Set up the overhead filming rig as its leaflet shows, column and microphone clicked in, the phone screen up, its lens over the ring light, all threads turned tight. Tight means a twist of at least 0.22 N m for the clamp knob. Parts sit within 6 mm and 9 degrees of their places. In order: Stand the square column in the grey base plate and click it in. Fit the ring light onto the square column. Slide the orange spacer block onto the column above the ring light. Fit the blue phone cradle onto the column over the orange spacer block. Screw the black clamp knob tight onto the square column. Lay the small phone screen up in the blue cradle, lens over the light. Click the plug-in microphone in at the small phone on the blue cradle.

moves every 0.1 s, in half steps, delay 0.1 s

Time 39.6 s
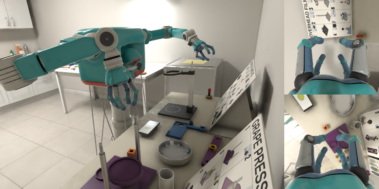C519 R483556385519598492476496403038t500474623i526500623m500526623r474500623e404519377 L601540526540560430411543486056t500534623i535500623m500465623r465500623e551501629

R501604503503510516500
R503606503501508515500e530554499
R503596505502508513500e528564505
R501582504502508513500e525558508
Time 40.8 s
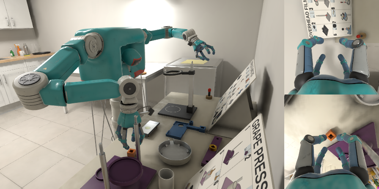C519 R483593386498600494465493407038t500474623i526500623m500526623r474500623e414535377 L601540526540560430411543486056t500534623i535500623m500465623r465500623e551501629

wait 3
R500496500
hold
R498496499
hold
hold
R499504502
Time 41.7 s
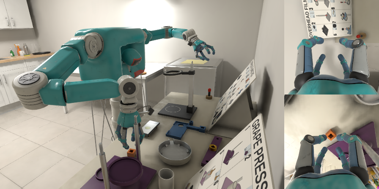C519 R483593386498600494465493407038t500474623i526500623m500526623r474500623e413535377 L601540526540560430411543486056t500534623i535500623m500465623r465500623e551501629

R499514502
R499524502
R499532502499500502500
R499532502
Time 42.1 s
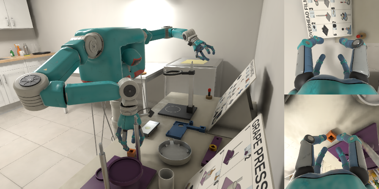C519 R483596386498600494465493407038t500474623i526500623m500526623r474500623e414536377 L601540526540560430411543486056t500534623i535500623m500465623r465500623e551501629

R499530502
R498522499
R498512499
hold
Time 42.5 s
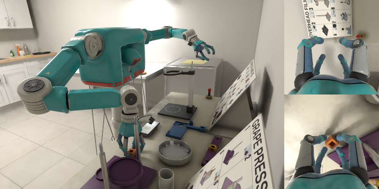C519 R483603386497600493465493407038t500474623i526500623m500526623r474500623e414540379 L601540526540560430411543486056t500534623i535500623m500465623r465500623e551501629

R499500502
Rt500504500i496500500m500496500r504500500
Rt500512500i488500500m500488500r512500500
hold
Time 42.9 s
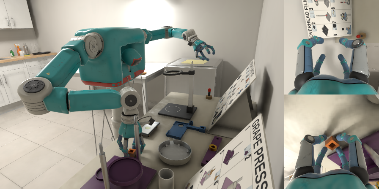C519 R483603386497600493465493407037t500475623i525500623m500525623r475500623e414540379 L601540526540560430411543486056t500534623i535500623m500465623r465500623e551501629

Rt500503499i495500498m500495498r505500498
Rt500512493i481500489m500481489r518500490
Rt500522485i469500477m500468477r531500478
Rt500527481i463500471m500463471r536500471
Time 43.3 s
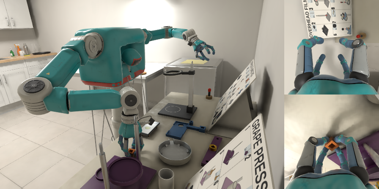C519 R483603386497600493465493407022t500483623i518500623m500518623r483500622e414540379 L601540526540560430411543486056t500534623i535500623m500465623r465500623e551501629

hold
Rt500526481i464500471m500464471r536500471
Rt500527481m500463470r536500470
Ri463500469m500463469
R500496500t500528480i462500468m500462468r537500468
R500490500t500528479i462500467m500461467r538500467
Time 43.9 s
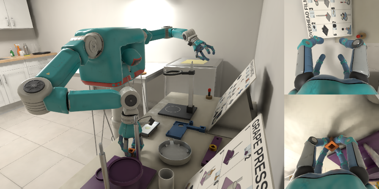C519 R483603386497600493465493407019t500484621i517500621m500517622r484500622e414540379 L601540526540560430411543486056t500534623i535500623m500465623r465500623e551501629

R500480500
R497464501
R497450503503496499500
R493434508505490497500
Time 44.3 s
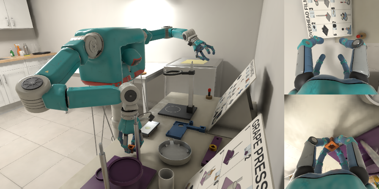C519 R483598386497600493465493407019t500484621i517500621m500517622r484500622e414538378 L601540526540560430411543486056t500534623i535500623m500465623r465500623e551501629

R491418516508484494500e480454491
R486408523511478493500
R484404528513472492500
R489404534515468492500
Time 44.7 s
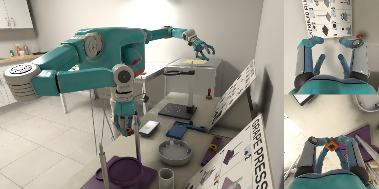C519 R482583390501600499475499403019t500484621i517500621m500517622r484500622e410528376 L601540526540560430411543486056t500534623i535500623m500465623r465500623e551501629

R496406537515468492500
R513414542511470493500
R528422549508472494500
R544434552506474496500
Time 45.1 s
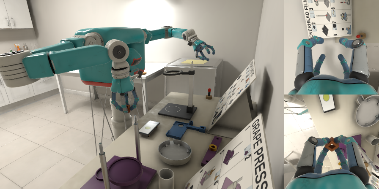C519 R482561400507599510502509400019t500484621i517500621m500517622r484500622e409517374 L600540526540560430411543486056t500534623i535500623m500465623r465500623e551501629

R554444554503476497500e592504478
R561446558501476496500e613520483
R566442562501476496500e626512489
R569440565501476496500e625484493
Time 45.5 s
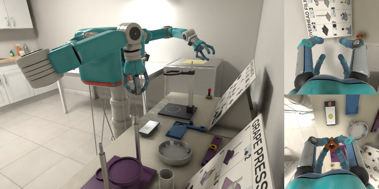C519 R494549412507599513521511403019t500484621i517500621m500517622r484500622e427517370 L601540526540560430411543486056t500534623i535500623m500465623r465500623e551501629

R568440567501476496500e618456501
R567440566501474496500e614450512
R569440565499474496500e609452519
R570450563497474495500e608454531
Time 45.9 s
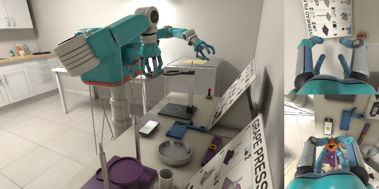C519 R509537426506599514539511408019t500484621i517500621m500517622r484500622e454510370 L601540526540560430411543486056t500534623i535500623m500465623r465500623e551501629

R573460564497472497500e603454538
R579472566492470497500e598452547
R581482567491470497500e597460557
R585490568489468496500e597468570
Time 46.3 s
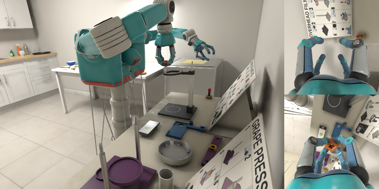C519 R526530440505599511558506418019t500484621i517500621m500517622r484500622e477500378 L601540526540560430411543486056t500534623i535500623m500465623r465500623e551501629

R586494564486468497500e587464575
R586494564486466497500e580470581
R584494566487468496500e573482585
R577496559489470496500e563488584
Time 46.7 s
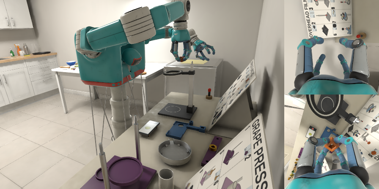C519 R545529454505600502576498435019t500484621i517500621m500517622r484500622e497492395 L601540526540560430411543486056t500534623i535500623m500465623r465500623e551501629

R563496550491474497500
R547496537492480497500
R532498525494488498500
R516496514496494499500
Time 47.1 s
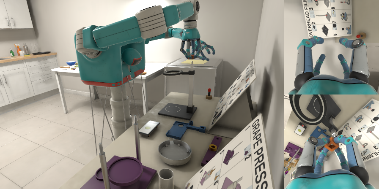C519 R557529463506600497585493448019t500484621i517500621m500517622r484500622e508490411 L601540526540560430411543486056t500534623i535500623m500465623r465500623e551501629

R504496506
hold
hold
hold
R497500501
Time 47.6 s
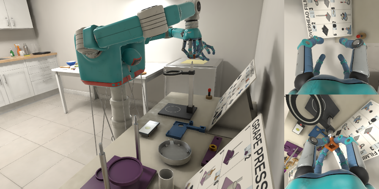C519 R560529464506600495587492451019t500484621i517500621m500517622r484500622e509489414 L601540526540560430411543486056t500534623i535500623m500465623r465500623e551501629

R497502501502500501500
R497506501504498501500
R497512501504498501500
R495516503
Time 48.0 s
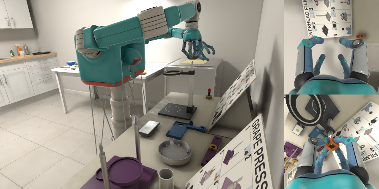C519 R560530465506600497587493452019t500484621i517500621m500517622r484500622e509490414 L601540526540560430411543486056t500534623i535500623m500465623r465500623e551501629

R496520501501500503500
R497522501
R499524502
R497526501
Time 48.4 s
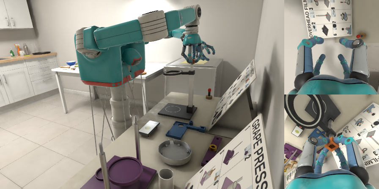C519 R559535465504600498587495452019t500484621i517500621m500517622r484500622e509493413 L601540526540560430411543486056t500534623i535500623m500465623r465500623e551501629

R497528501
R500528500i462499468r538499467
R500526500
R498520499
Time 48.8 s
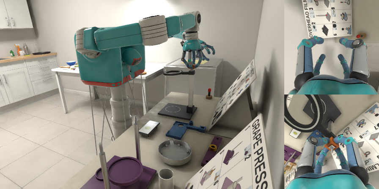C519 R559542465504600498587495452019t500484621i517500621m500517622r484500621e509497412 L601540526540560430411543486056t500534623i535500623m500465623r465500623e551501629

R498512499
hold
R497502501
hold
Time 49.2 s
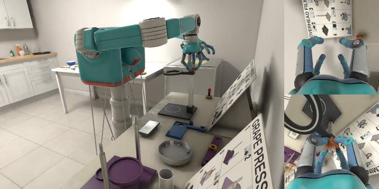C519 R559544465505600498587495452019t500484621i517500621m500517622r484500621e509498412 L601540526540560430411543486056t500534623i535500623m500465623r465500623e551501629

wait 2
Rt500522485i469499478m501468477r531499477
Rt500508496i488500494m500488494r512500494
Rt500499500i501500500m500501500r499500500
Rt500498500i502500500m500502500r498500500
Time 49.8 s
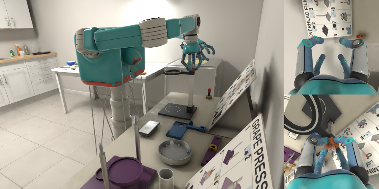C519 R559544465505600498587495452020t500484622i517500622m500517622r484500622e509498412 L601540526540560430411543486056t500534623i535500623m500465623r465500623e551501629

Rt500497500i503500500m500503500r497500500
Rt500496500i503500500m500503500r497500500
Rt500494501i505500501m500506501r494500501
Ri505500501
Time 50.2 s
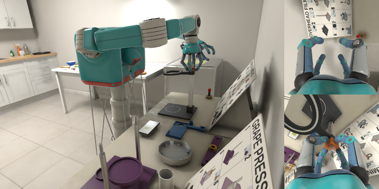C519 R559545465505600498587495452027t500480622i520500622m500520622r481500622e509499412 L601540526540560430411543486056t500534623i535500623m500465623r465500623e551501629

hold
Rt500498501r497500501
R500496500
Rt500499500
Ri501500500
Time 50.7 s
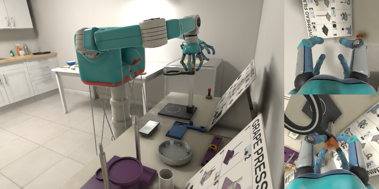C519 R559545465504600498587495452037t500475623i525500623m500525623r475500623e509499412 L601540526540560430411543486056t500534623i535500623m500465623r465500623e551501629

hold
hold
R497490501
R497480501
R497464501
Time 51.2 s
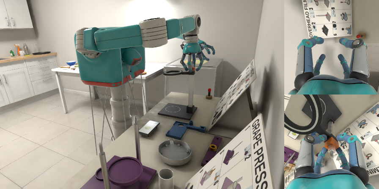C519 R559544465504600498587495452037t500475623i526500623m500525623r475500623e509498412 L601540526540560430411543486056t500534623i535500623m500465623r465500623e551501629

R498454499
R499450497501500496500
R498454493503504491500t500495500i504500500m500505500r495500499
R496466486504506482500t500490500i510500500m500510500r490500499
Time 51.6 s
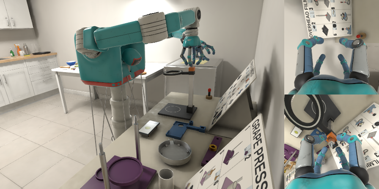C519 R559536465506600498587494452037t500475623i526500623m500525623r475500623e509494412 L601540526540560430411543486056t500534623i535500623m500465623r465500623e551501629

R496482482504508476500r491500500
R495500477505512472500
R496510473509514467500
R495514471509514465500
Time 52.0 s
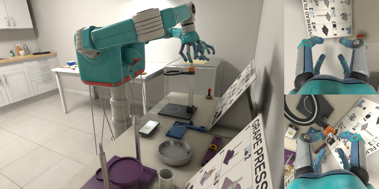C519 R559532461522598500582482446055t500465623i534500623m500534623r466500623e504493404 L601540526540560430411543486056t500534623i535500623m500465623r465500623e551501629

R496514469508514465500
R497514472508514465500
R497512472508514465500
R498504461508516469500
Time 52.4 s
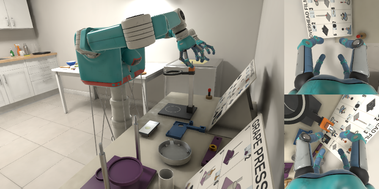C519 R559535455544590503571468437057t500465623i535500623m500535623r465500623e496497393 L601540526540560430411543486056t500534623i535500623m500465623r465500623e551501629

R503494453508520477500
R509482442509524486500
R511478434511526493500
R511492436509526503500
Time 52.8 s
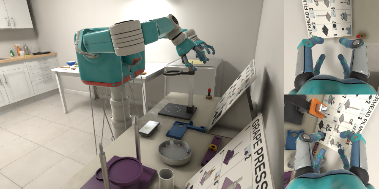C519 R560534444562579500552460424057t500465623i535500623m500535623r465500623e487501385 L601540526540560430411543486056t500534623i535500623m500465623r465500623e551501629

R508516444508524513500
R503550459508520521500
R497580472508516528500
R494598479506514532500
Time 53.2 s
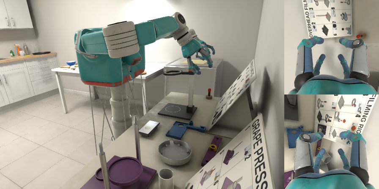C519 R562539432555584495540469414057t500465623i535500623m500535623r465500623e484502383 L601540526540560430411543486056t500534623i535500623m500465623r465500623e551501629

R494604481506514532500
R493604483506514532500
R491606482508514532500
R491604482508514532500
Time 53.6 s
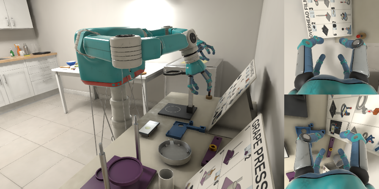C519 R561558428536593495537481409057t500465623i535500623m500535623r465500623e487512385 L601540526540560430411543486056t500534623i535500623m500465623r465500623e551501629

R491604482506512532500
R492592485506510527500
R493576489505510523500
R494554492503508516500
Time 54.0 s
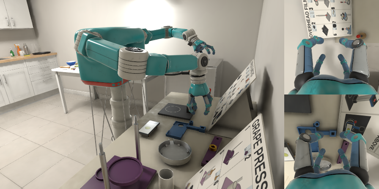C519 R559584424509600499530496405057t500465623i535500623m500535623r465500623e491522390 L601540526540560430411543486056t500534623i535500623m500465623r465500623e551501629

R497532495501504509500
R499514497501502504500
R498502499
hold
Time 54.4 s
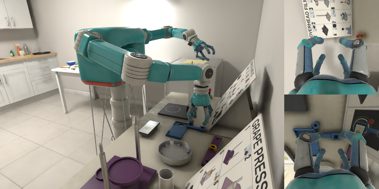C519 R558593422501600500526500404057t500465623i535500623m500535623r465500623e493526394 L601540526540560430411543486056t500534623i535500623m500465623r465500623e551501629

hold
hold
R499504502
R499514502
R497524501
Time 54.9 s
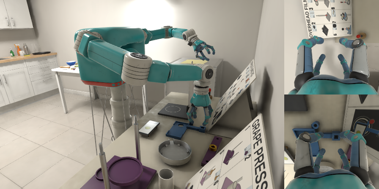C519 R558594422501600500526500403057t500465623i535500623m500535623r465500623e493526394 L601540526540560430411543486056t500534623i535500623m500465623r465500623e551501629

R497532501499502502500
R497534501
R499530502
R497520501
